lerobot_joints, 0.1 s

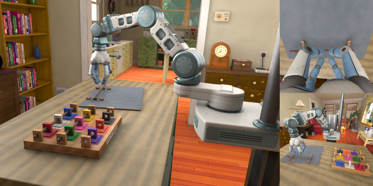R joints 9 9 39 72 0 69 -70, 673 -170 87, 0 0 -100, 61 79 0, 27, tips 0 -23 158, 23 0 158, 0 23 158, -23 0 158. Torso joints 585. Base. Camera 230 978 396, 19 -94 -29, -98 -21 4
{"j1.pos": 8.8, "j2.pos": 9.0, "j3.pos": 38.9, "j4.pos": 72.3, "j5.pos": 0.1, "j6.pos": 69.1, "j7.pos": -70.3, "grip.pos": 17, "thumb_x.pos": 0.0, "thumb_y.pos": -22.9, "thumb_z.pos": 157.6, "index_x.pos": 23.0, "index_y.pos": 0.0, "index_z.pos": 157.9, "middle_x.pos": 0.0, "middle_y.pos": 23.3, "middle_z.pos": 157.8, "ring_x.pos": -23.2, "ring_y.pos": 0.0, "ring_z.pos": 157.7, "t1.pos": 585.4, "forward.pos": 0.0, "left.pos": 0.0, "turn_left.pos": 0.0}

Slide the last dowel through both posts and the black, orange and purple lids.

{"j1.pos": 12.8, "j2.pos": 8.2, "j3.pos": 45.9, "j4.pos": 61.2, "j5.pos": -0.3, "j6.pos": 72.9, "j7.pos": -73.7, "grip.pos": 17, "thumb_x.pos": 0.0, "thumb_y.pos": -22.9, "thumb_z.pos": 157.6, "index_x.pos": 23.1, "index_y.pos": 0.0, "index_z.pos": 157.8, "middle_x.pos": 0.0, "middle_y.pos": 23.5, "middle_z.pos": 157.7, "ring_x.pos": -23.3, "ring_y.pos": 0.0, "ring_z.pos": 157.7, "t1.pos": 585.3, "forward.pos": 0.0, "left.pos": 0.0, "turn_left.pos": 0.0}
